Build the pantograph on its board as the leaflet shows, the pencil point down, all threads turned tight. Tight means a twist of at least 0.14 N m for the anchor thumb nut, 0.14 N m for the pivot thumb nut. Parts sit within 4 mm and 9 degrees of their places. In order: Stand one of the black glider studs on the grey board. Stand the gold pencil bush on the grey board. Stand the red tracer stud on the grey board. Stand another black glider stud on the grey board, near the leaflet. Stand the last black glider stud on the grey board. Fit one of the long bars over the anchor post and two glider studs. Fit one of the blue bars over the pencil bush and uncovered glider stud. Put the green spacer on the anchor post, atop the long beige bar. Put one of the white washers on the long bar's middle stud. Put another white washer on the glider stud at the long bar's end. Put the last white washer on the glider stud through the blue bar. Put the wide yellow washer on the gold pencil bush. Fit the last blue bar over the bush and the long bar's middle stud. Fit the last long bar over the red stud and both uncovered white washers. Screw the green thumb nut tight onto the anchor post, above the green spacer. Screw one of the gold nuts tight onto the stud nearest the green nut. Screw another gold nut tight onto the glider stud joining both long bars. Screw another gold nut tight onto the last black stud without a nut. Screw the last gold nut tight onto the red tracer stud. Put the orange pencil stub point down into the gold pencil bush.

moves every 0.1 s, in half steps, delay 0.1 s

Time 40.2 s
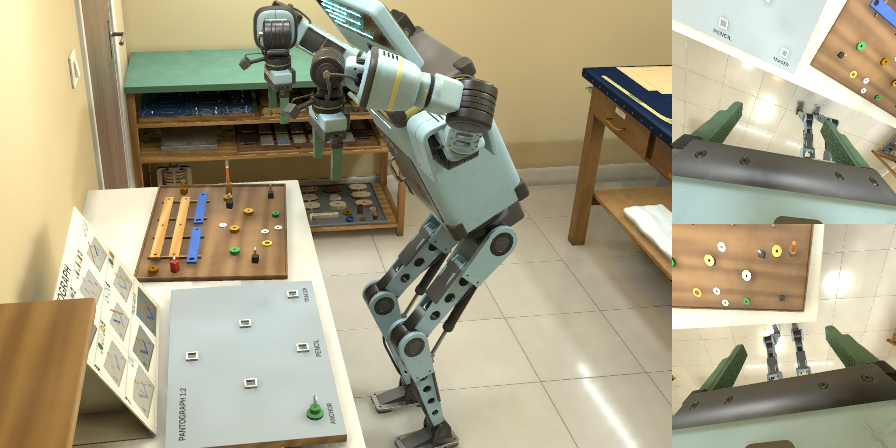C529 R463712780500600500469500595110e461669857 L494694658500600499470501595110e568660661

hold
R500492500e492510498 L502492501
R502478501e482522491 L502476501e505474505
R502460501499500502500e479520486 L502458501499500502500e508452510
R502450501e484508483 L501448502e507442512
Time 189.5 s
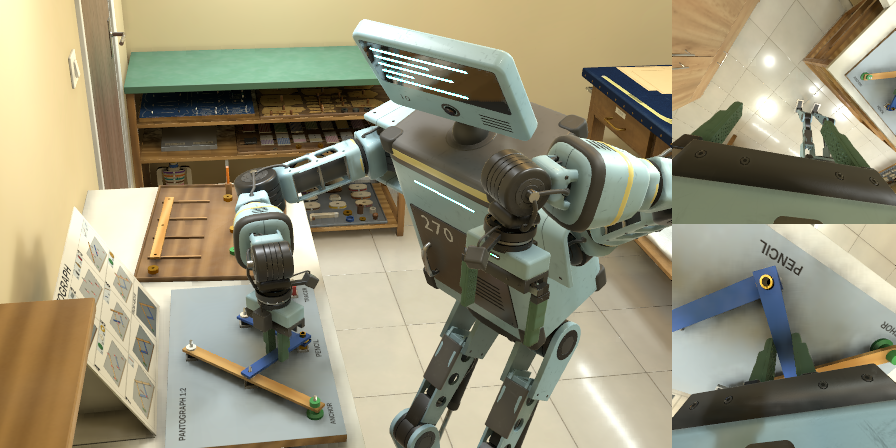C529 R470761583503600502576499435023e457711659 L553678494500600499441501580110e622641524

R499502502
R501504502
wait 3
R500504500500500500510
hold
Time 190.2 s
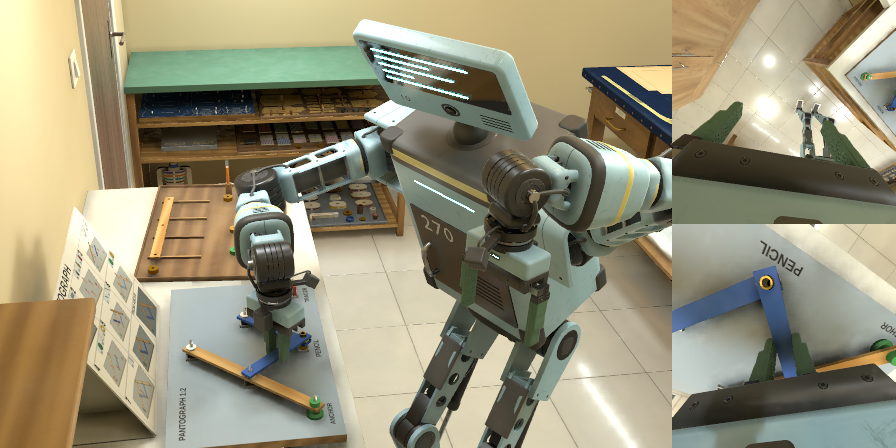C529 R470761583502600502576499435023e457711659 L553678494500600499441501580110e622641524

hold
R500500500
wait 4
R500498500
hold
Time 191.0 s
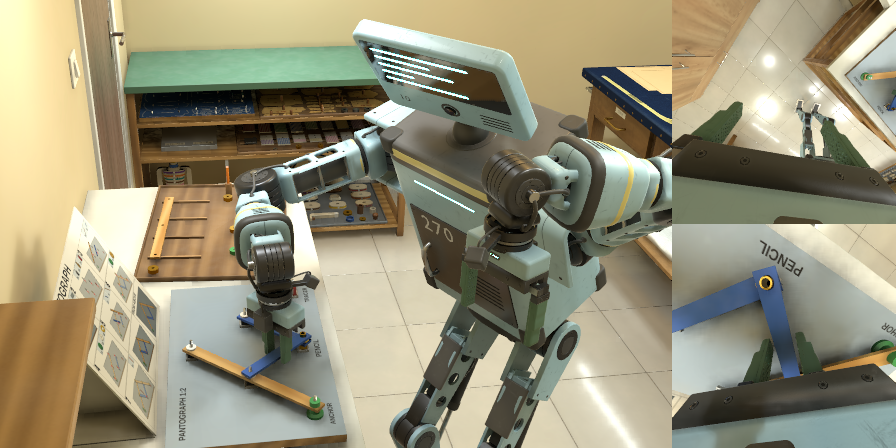C529 R470762583502600502576499435033e457711659 L553678494500600499441501580110e622641524

hold
hold
R498476501e496482501
R494454509500500500503e492470508
R474456543500506500500
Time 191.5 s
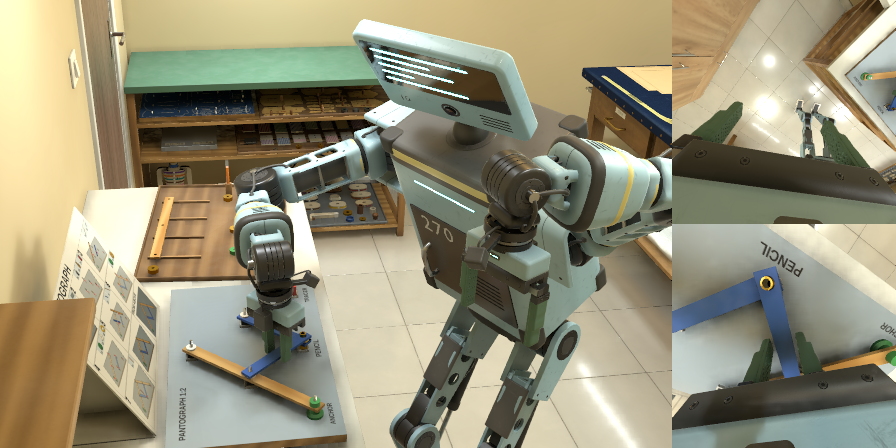C529 R471761583503600502576499435033e457710659 L553678494500600499441501580110e622641524

R456472581500514500500
R441486606500522500500
R436496615500530500500
R436502617500538500500
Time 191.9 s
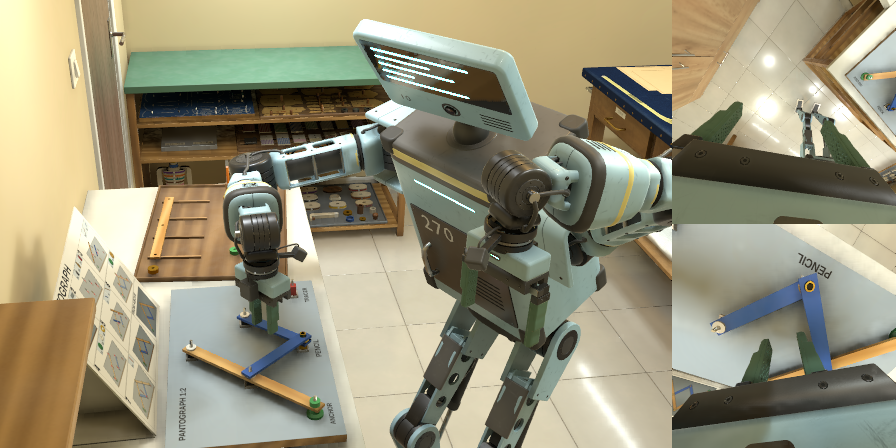C529 R462753599502600501570500428036e452706675 L553678494500600499441501580110e622641524

R436500617500546500500e499490622
R436500617500552500500e508486618
R433500619500558500500e517488614
R436500617500564500500e524488606
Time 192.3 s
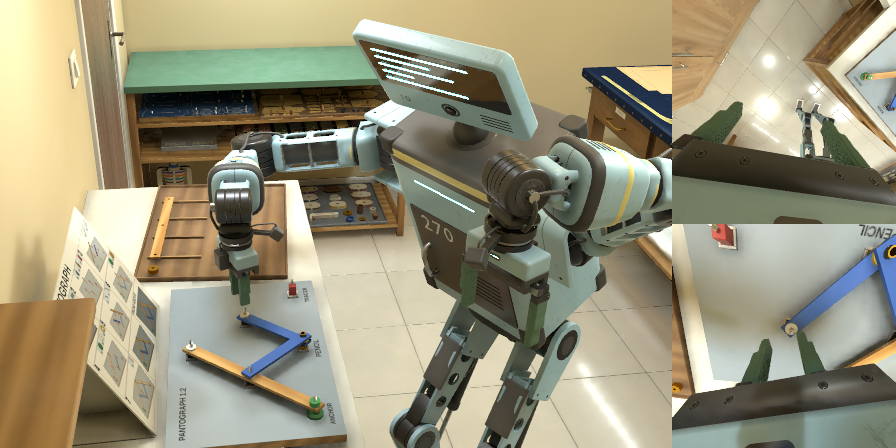C529 R449753621502600500547499412036e452705701 L553678494500600499441501580110e622641524

R435500619502566501500
R433500619502568501500
R434500617499572502500
R436502617501574502500
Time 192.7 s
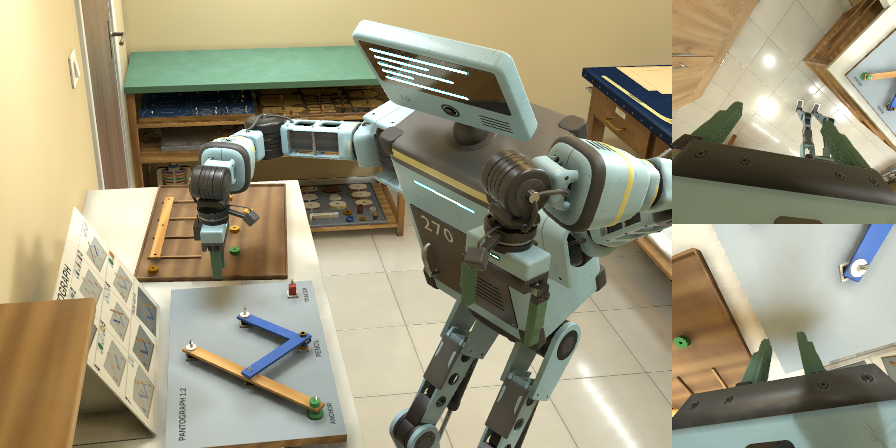C529 R433753650502600499494499400036e458702723 L553678494500600499441501580110e622641524

R434500617502572501500
R434500617502572501500
R436500617502570501500
R435500619502568501500
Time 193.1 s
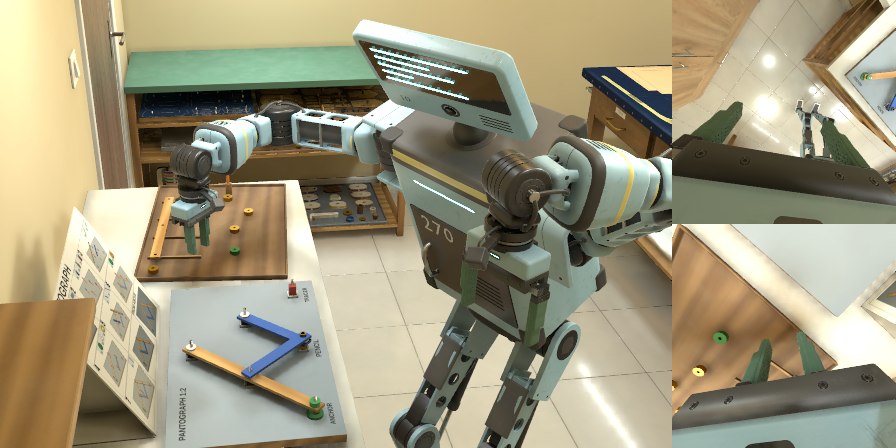C529 R420753672501600498448499415036e466700737 L553678494500600499441501580110e622641524

R433500619501564502500
R433500619501560502500
R434500617501556502500
R436502615502548501500e494494492
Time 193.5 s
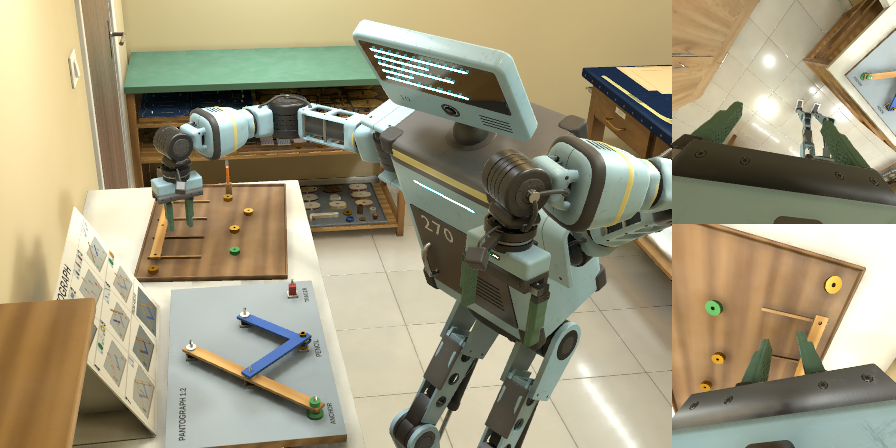C529 R404753701500600498410500456036e470698742 L553678494500600499441501580110e622641524

R440508608502542501500
R449520590502534501500
R462536566502524501500
R476538537501514502500
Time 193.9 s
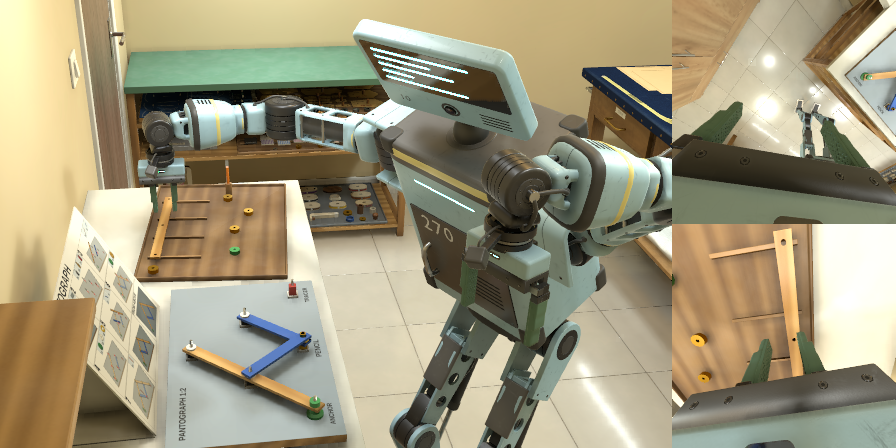C529 R391755725500600499401500488036e467698739 L553678494500600499441501580110e622641524

R488534513501506502500
R497520503
R501506498500500500500
hold
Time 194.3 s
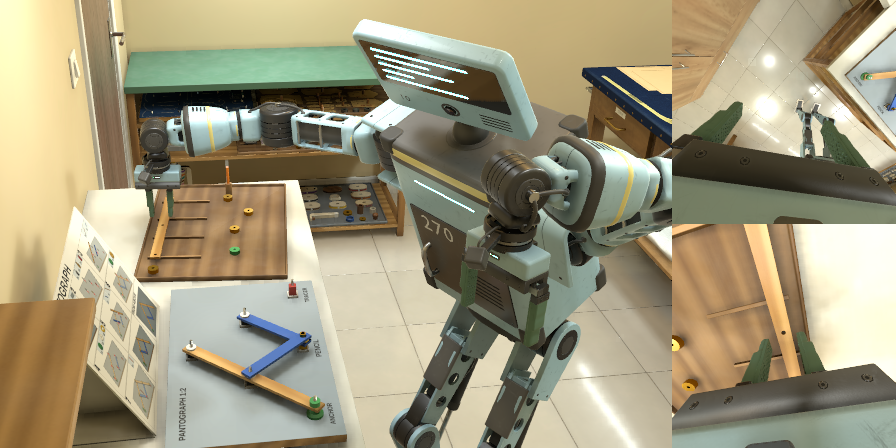C529 R388762730499600499400499495036e465701736 L553678494500600499441501580110e622641524

hold
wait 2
R500516500
R500530500
R498534499
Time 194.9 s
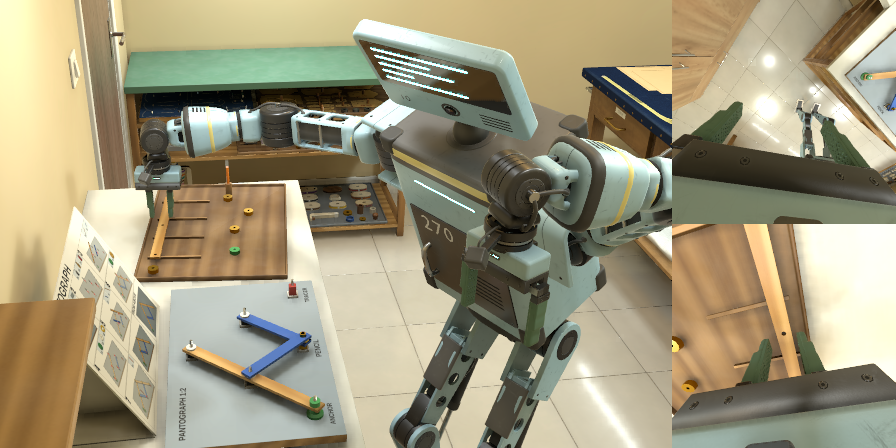C529 R388763730499600499400499495036e465701736 L553678494500600499441501580110e622641524

R498530499
R500524500
R502516501
R500508500
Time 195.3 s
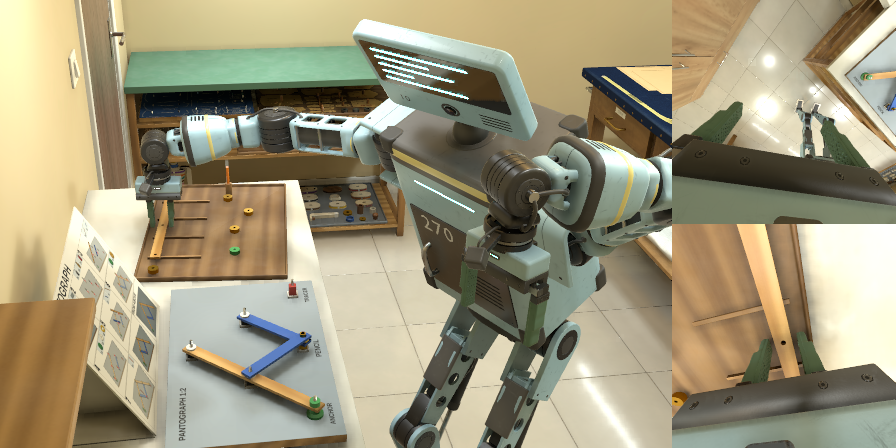C529 R388770730500600499400500495036e465704734 L553678494500600499441501580110e622641524

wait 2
R500498500500500500479
hold
R500500500
hold
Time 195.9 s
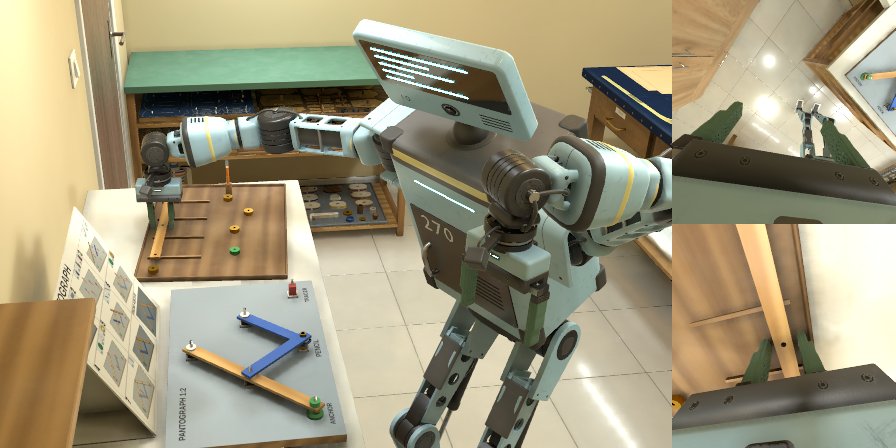C529 R388771730500600499400500495036e464704734 L553678494500600499441501580110e622641524

hold
hold
hold
hold
R501478498
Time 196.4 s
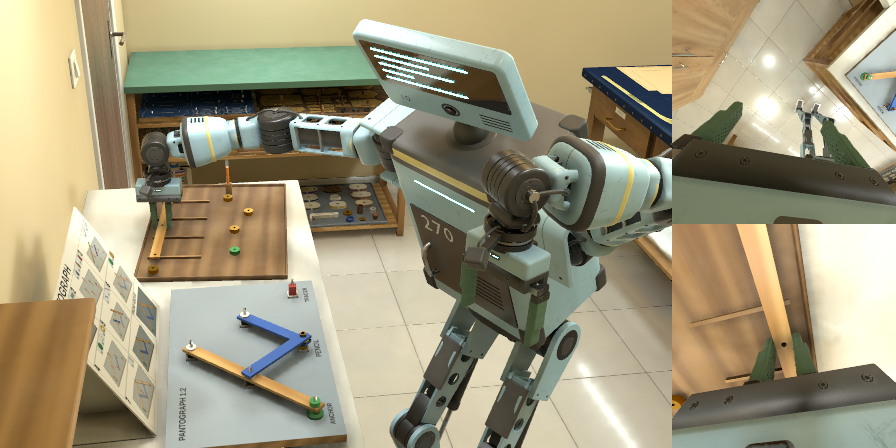C529 R388771730500600499400499495023e464704734 L553678494500600499441501580110e622641524

R504452493500502500500
R514428477500504500500
R527420453500508500500
R542430426500512500500
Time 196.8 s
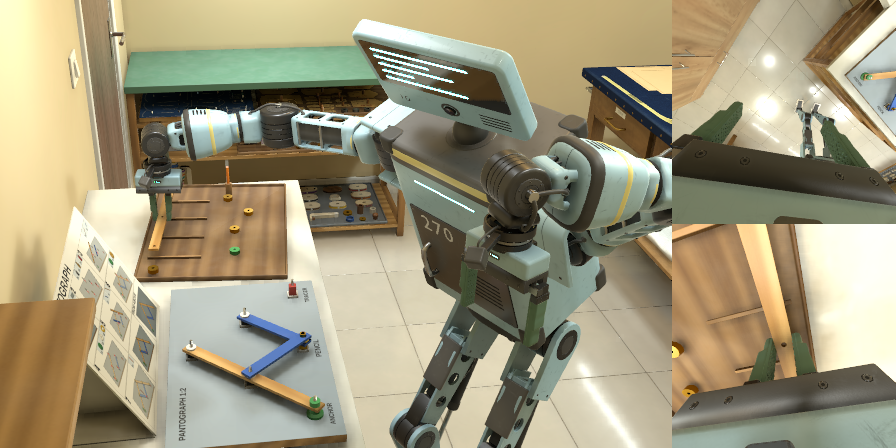C529 R389762727499600499400499496023e466701737 L553678494500600499441501580110e622641524

R554450405501514498500
R560470392499518498500
R561486386499520498500
R564496385499522498500e495498495
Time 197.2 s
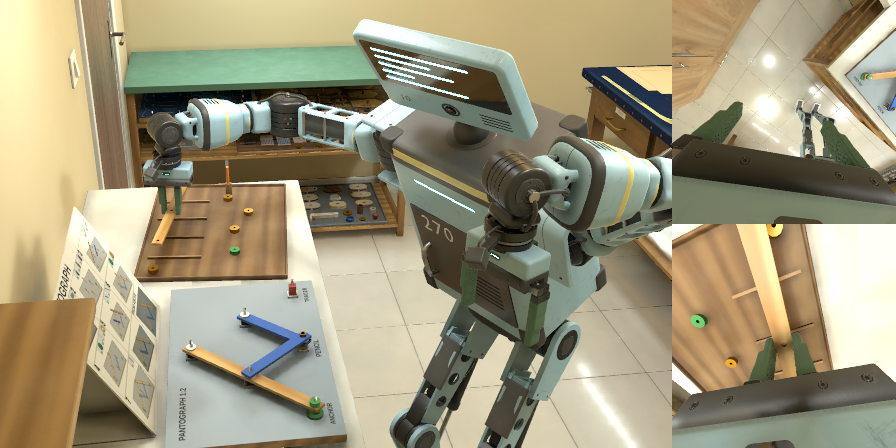C529 R398750711499600500400499505023e470697742 L553678494500600499441501580110e622641524

R566500385498524499500e490498489
R564500385498526499500
R564502383499526498500
R564502385501526498500
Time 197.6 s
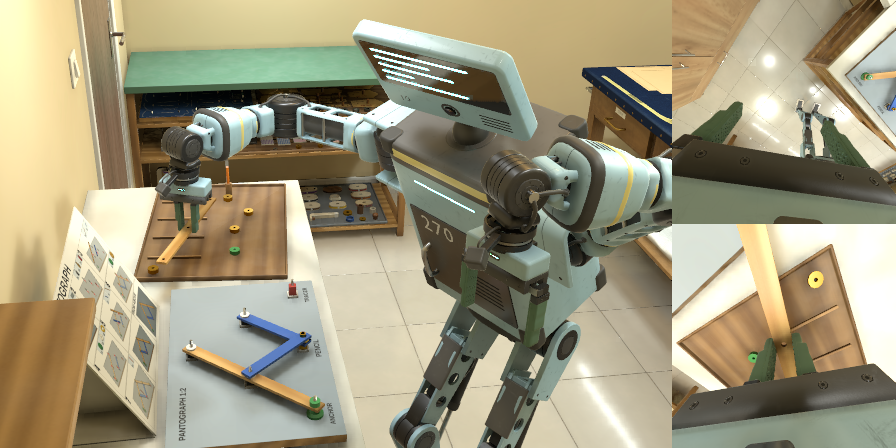C529 R412749687499600500403499522023e468697740 L553678494501600499441501580110e622641524

R563502386500526500500
R563500386498526499500e467510446
R563500386498526499500
R563500386500524500500
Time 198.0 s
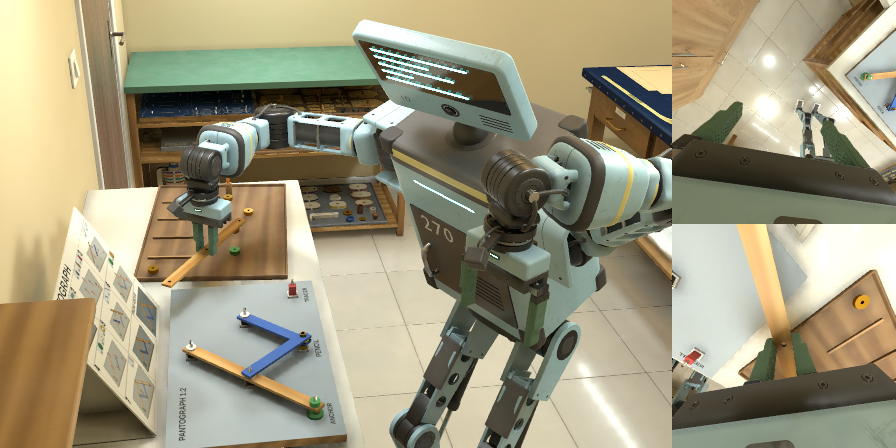C529 R428749659500600500410500543023e461700730 L553678494501600499441501580110e622641524

R563500386501522498500
R561500388498520499500
R557500395498518499500e477508409
R550506412500514500500
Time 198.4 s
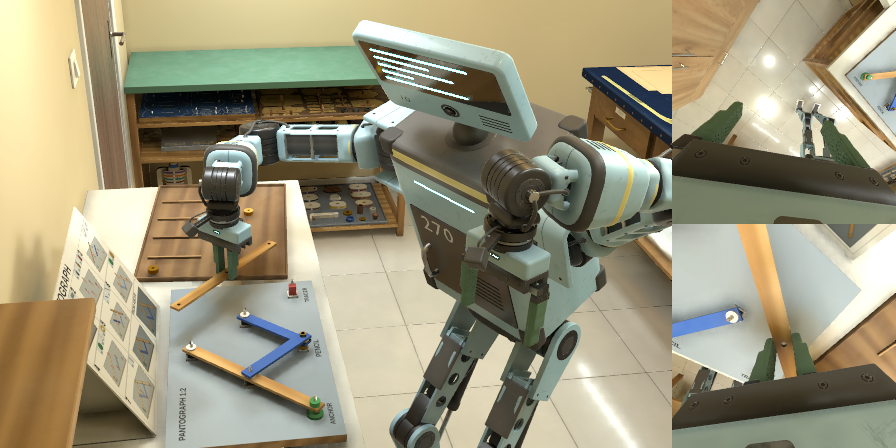C529 R440749638500600500417500556023e454704711 L553678494501600499441501580110e622641524

R539512430500510500500
R524522457500506500500
R511522480
R503516495498502499500
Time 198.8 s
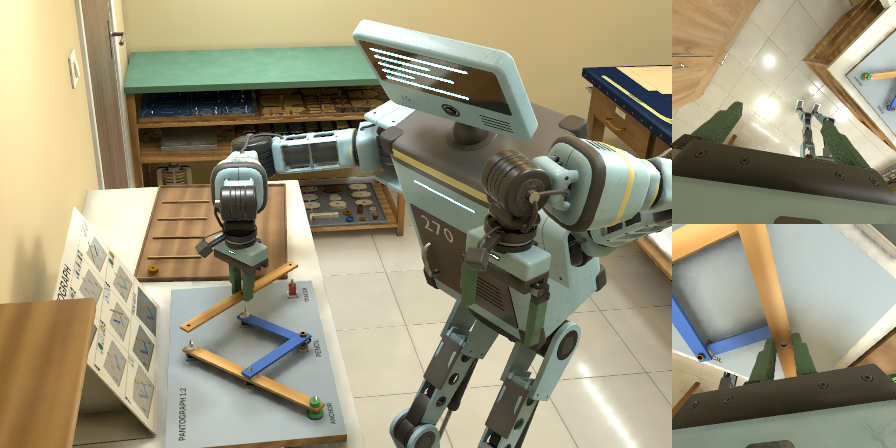C529 R451752619500600500423500564023e451706696 L553678494501600499441501580110e622641524

hold
R500500500
hold
R500500500
R500506500
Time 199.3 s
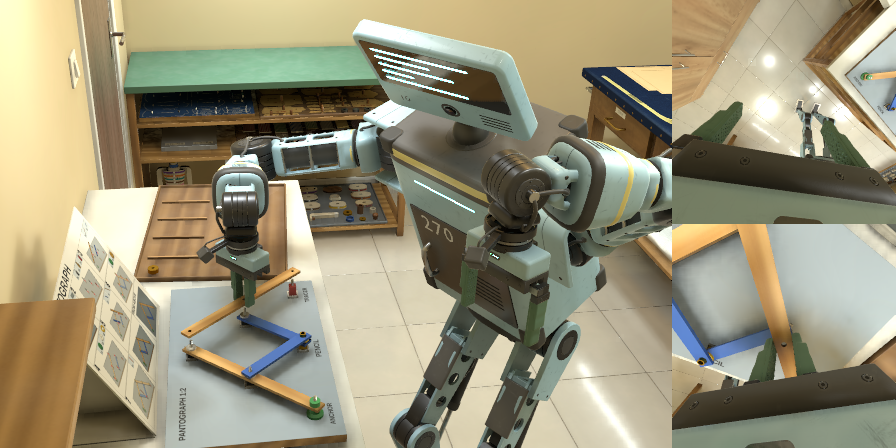C529 R451754618500600499424501565023e452707696 L553678494500600499441501580110e622641524

R500514500
R500516500
R500514500
R500512500
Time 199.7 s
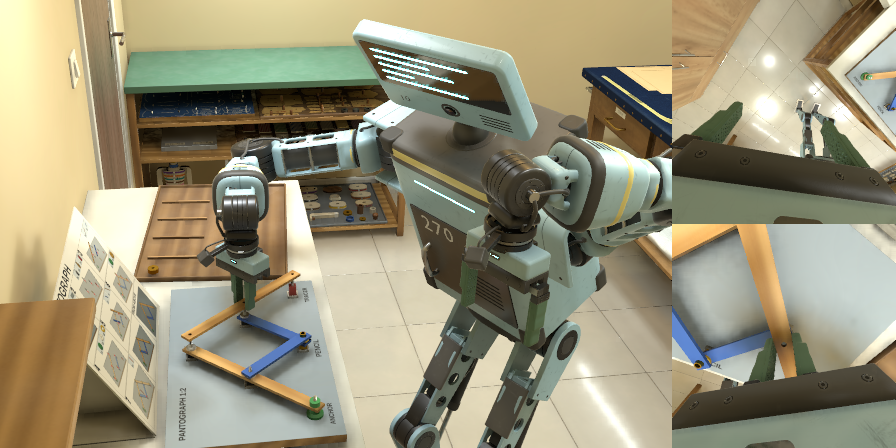C529 R451756618500600499424501565023e452709696 L553678494500600499441501580110e622641524

R500510500
R500510500
R500510500
R500506500
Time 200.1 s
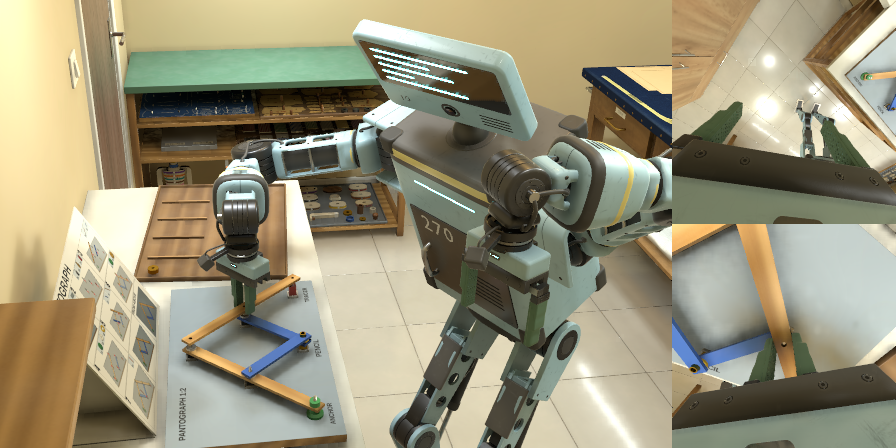C529 R451758618500600499424501565023e452710696 L553678494500600499441501580110e622641524

R500502500
hold
hold
R499500502494500492500
R498500501486500484500
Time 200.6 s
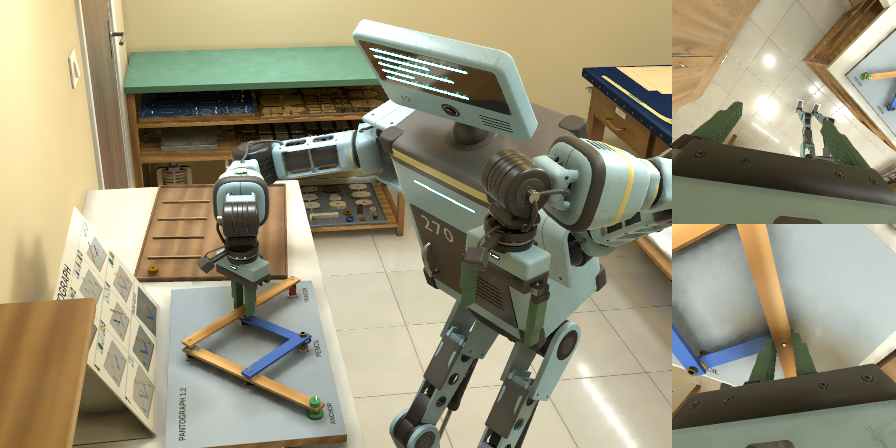C529 R451759618500600499424501565023e452710696 L553678494500600499441501580110e622641524

R496502501486500484500
R498504501490500489500
R500506500495500495500
R500508500500500500500
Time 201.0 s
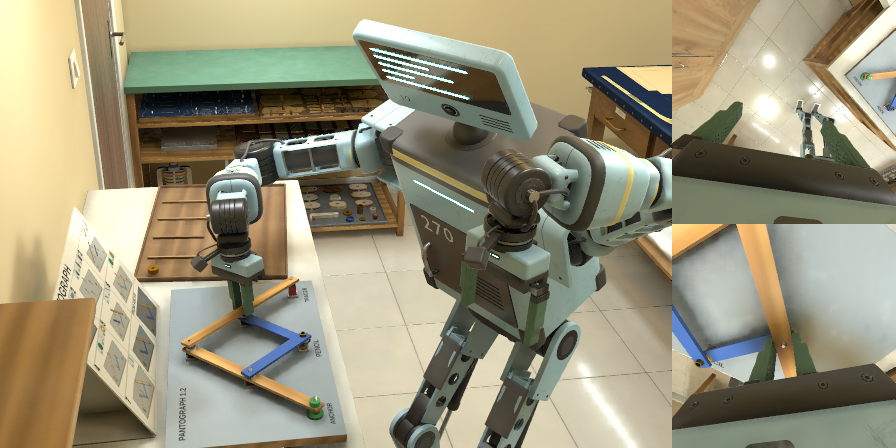C529 R451760619511599491424514564023e453711701 L553678494500600499441501580110e622641524

R500510500511500513500
R502508499519500522500
R503504497514500516500e495490474
hold
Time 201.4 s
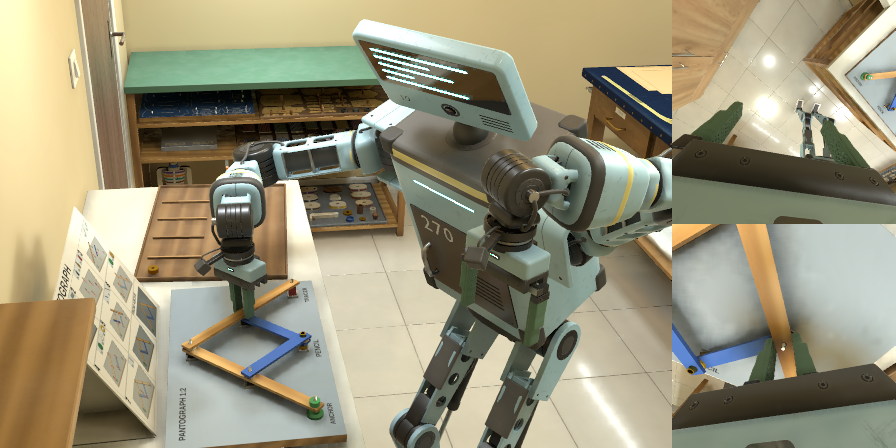C529 R451761619503600497424504564023e453711698 L553678494500600499441501580110e622641524

hold
hold
R500502500500500500510
hold
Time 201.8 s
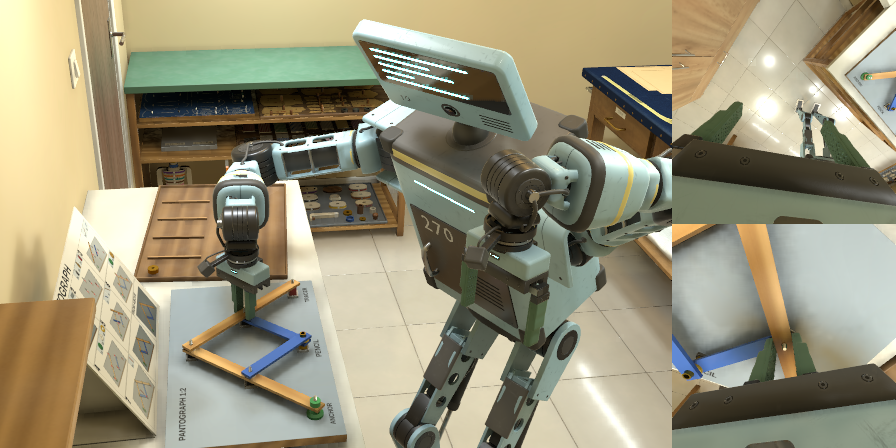C529 R451762618500600499423501564023e452710696 L553678494500600499441501580110e622641524

hold
hold
hold
hold
R500478500
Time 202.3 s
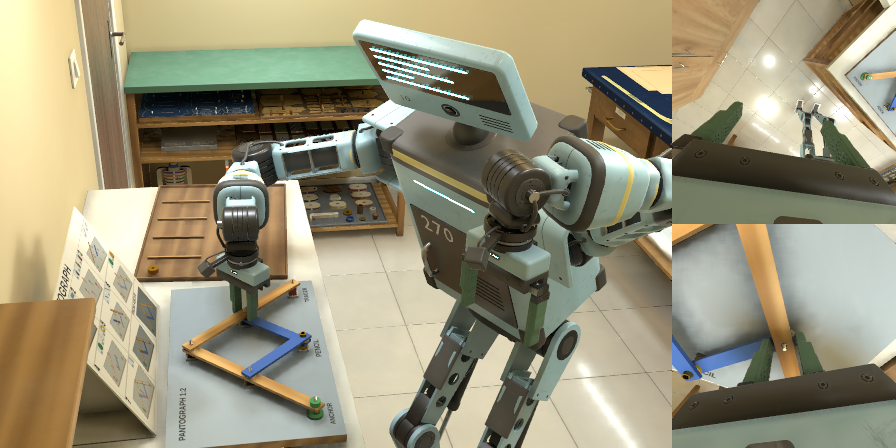C529 R451762618500600499423501564033e452710696 L553678494500600499441501580110e622641524

R498458508500500500504
R494456538500494500500
R488468576500486500500
R483482603500478500500
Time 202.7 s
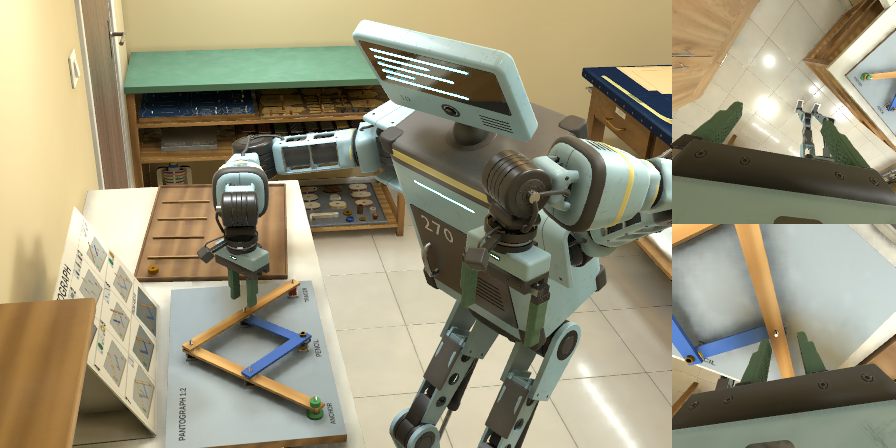C529 R450754624500600499421500562037e452708699 L553678494500600499441501580110e622641524

R481496617500470500500
R480500621500460500500
R480500621500454500500
R480500621502450501500
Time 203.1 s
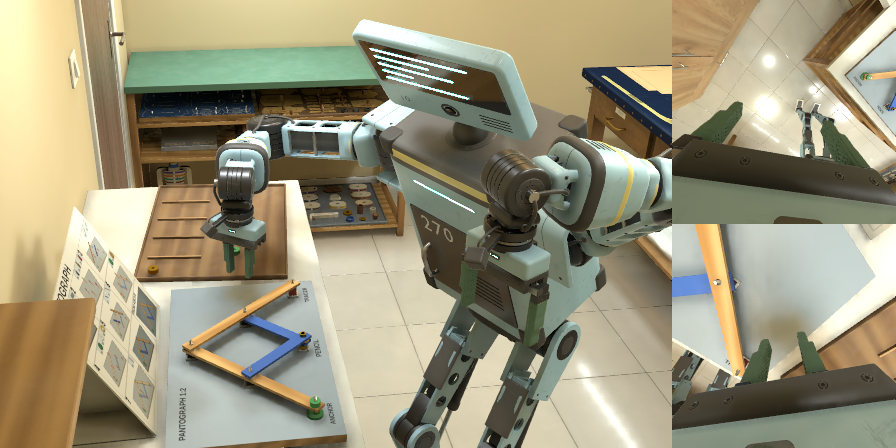C529 R446753649500600499408500540037e458704723 L553678494500600499441501580110e622641524

R480500623502448501500
R480500621501448498500
R480502621501450498500
R482506615500452500500
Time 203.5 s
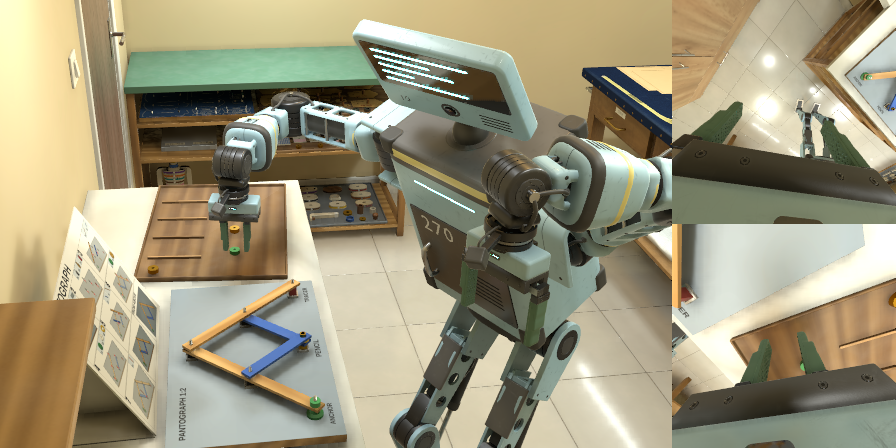C529 R442753676500600499400500503037e472697744 L553678494500600499441501580110e622641524

R484514606502456501500
R486526583502464501500
R488536559500472500500
R493538533500482500500
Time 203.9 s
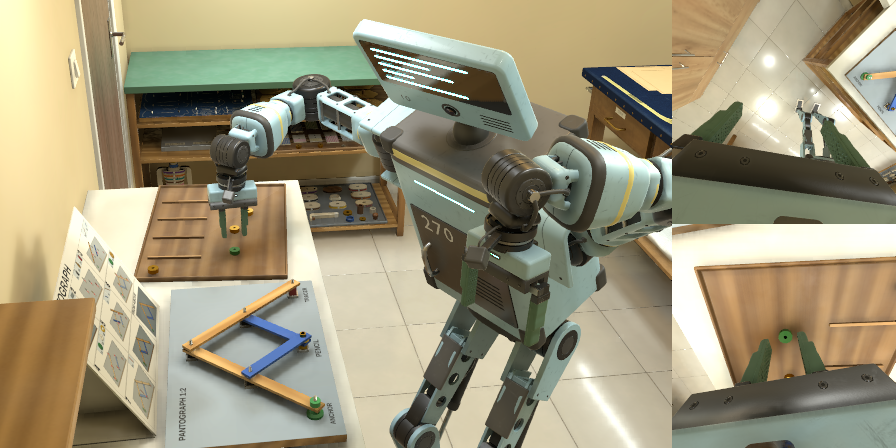C529 R438756695500600499403500476037e485690756 L554678494500600499441501580110e622641524

R498532514502490501500
R501518502
hold
hold
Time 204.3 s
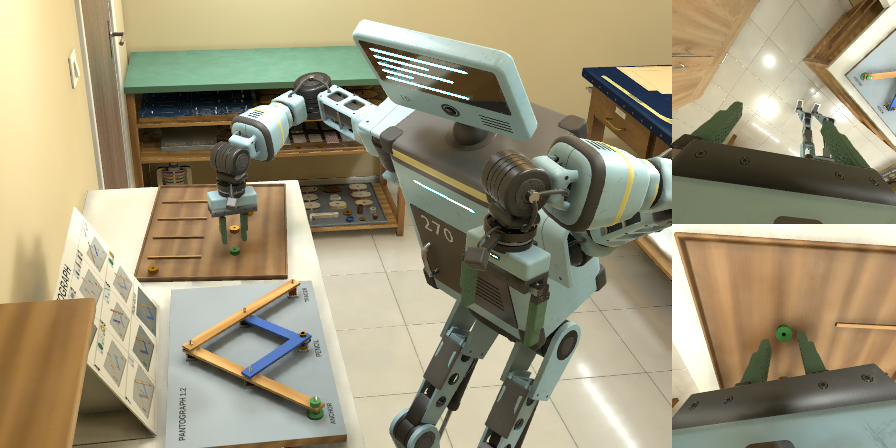C529 R438763699500600500406500467037e486690757 L553678494500600499441501580110e622641524

hold
R498514499
R498528499
R500534500
R502532501
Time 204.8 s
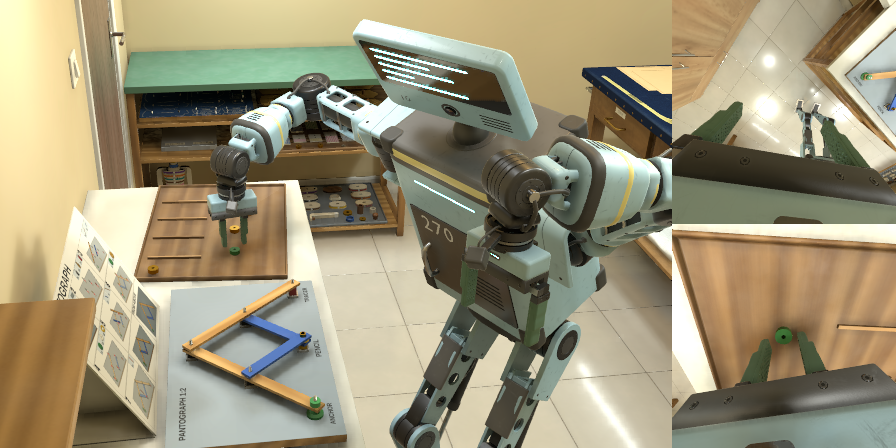C529 R437766699500600500405500467037e485690757 L553678494500600499441501580110e622641524

R500524500
R500514500
R500508500
hold
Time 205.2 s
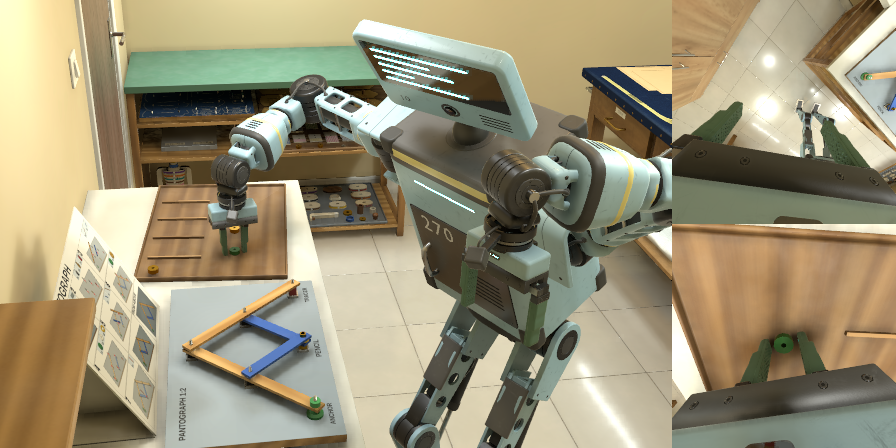C529 R438771699500600500405500467037e484691756 L553678494500600499441501580110e622641524

hold
R500498500498500499480
hold
hold
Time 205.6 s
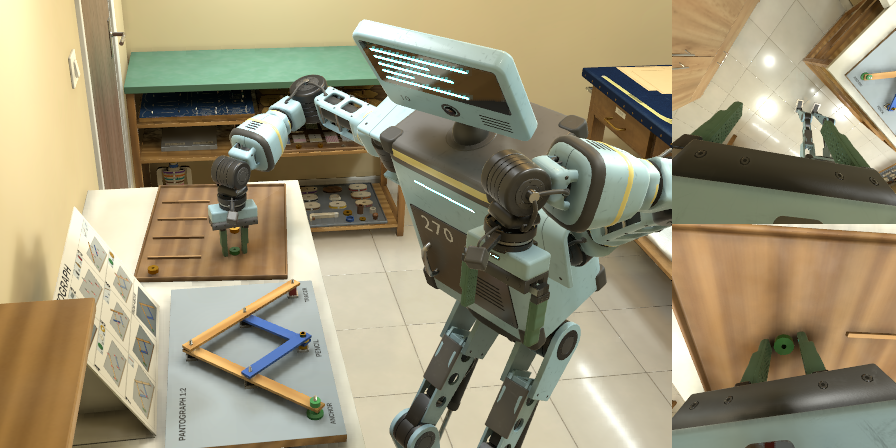C529 R438772699500600499405500467036e484691756 L553678494500600499441501580110e622641524

hold
hold
R500500500502500501492
hold
hold
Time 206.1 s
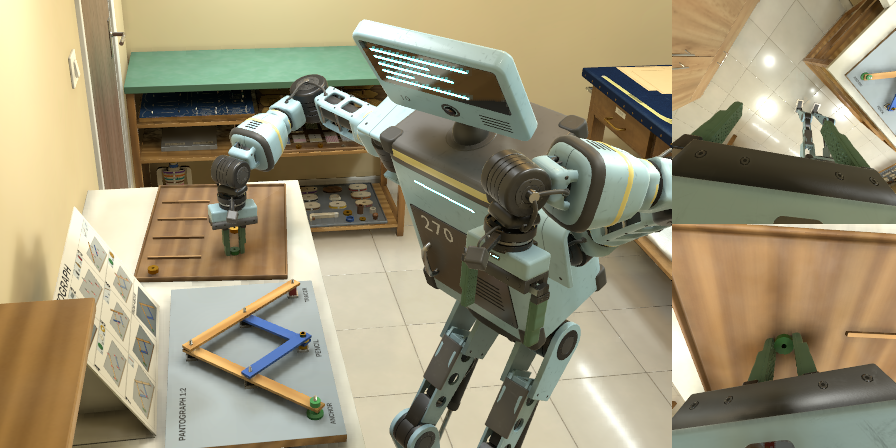C529 R438771699500600499405500467024e484691756 L553678494500600499441501580110e622641524

hold
R501476498498498499500e508500508
R502450494498496499500e512498509
R508424477500490500500
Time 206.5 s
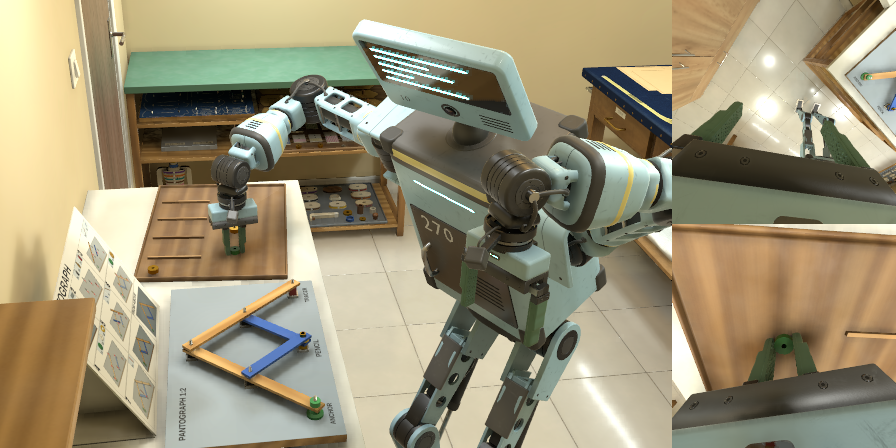C529 R438771699500600500406500467024e485691756 L553678494500600499441501580110e622641524

R516410455502480501500
R524416424500472500500
R533434399500464500500
R537454384500456500500
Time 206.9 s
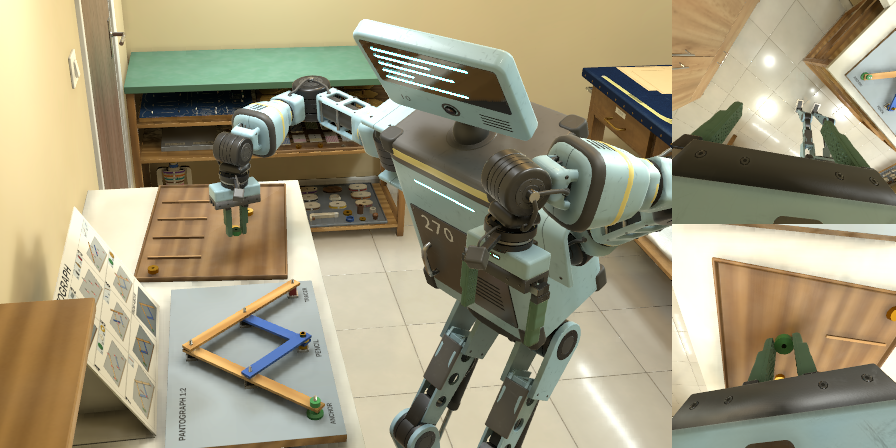C529 R440754692499600499410499457024e483692755 L553678494500600499441501580110e622641524

R541472376501450498500
R542486374501446498500
R542494373500442500500e426524397
R542498373498436499500e434518391
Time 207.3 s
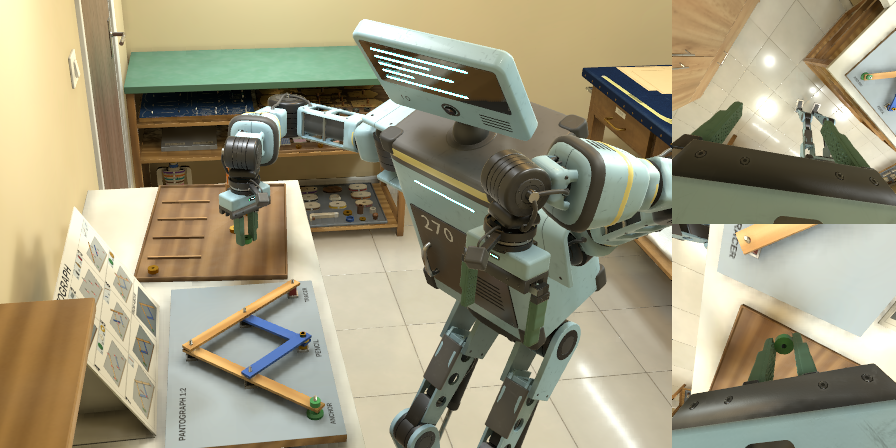C529 R450745663500600500433500425024e467698739 L553678494501600499441501580110e622641524

R542500373498432499500
R544502373500430500500
R542500373500430500500
R542500373498430499500
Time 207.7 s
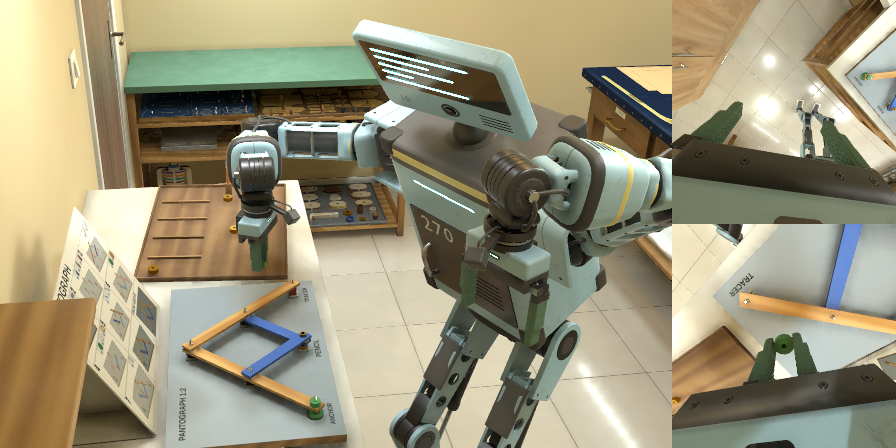C529 R459744636500600500478500402024e454703712 L553678494501600499441501580110e622641524

R542500373498428499500e487502368
R544500373498430499500e498496367
R544500373498432499500e510496370
R542500373498434501500e522496371
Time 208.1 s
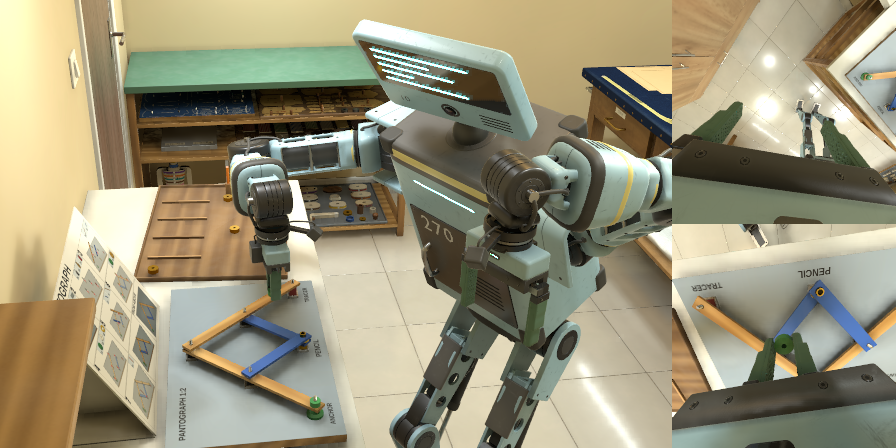C529 R469744608501600500531500405024e451704682 L553678494501600499441501580110e622641524

R542500373498436501500e533492374
R542500373498442499500e543488377
R542500374498448499500
R541500376498454501500
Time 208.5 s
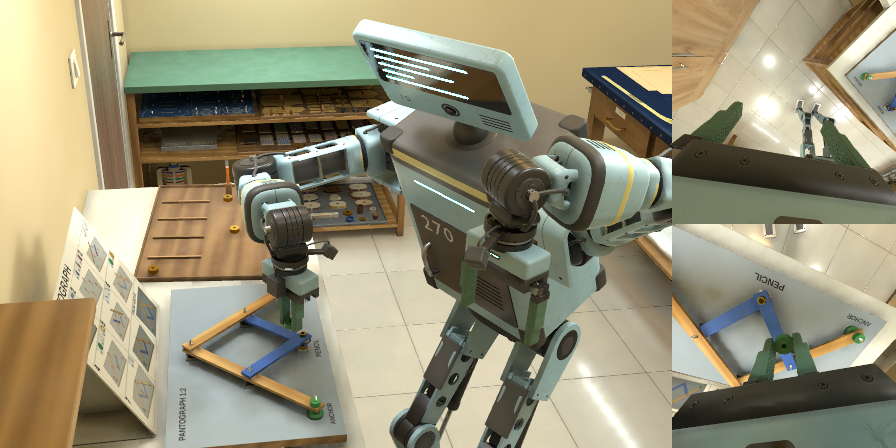C529 R478744581501600500572500430024e458702655 L553678494500600499441501580110e622641524

R538500380498460501500
R534506397498468499500
R525512420498476499500
R513520450498486501500
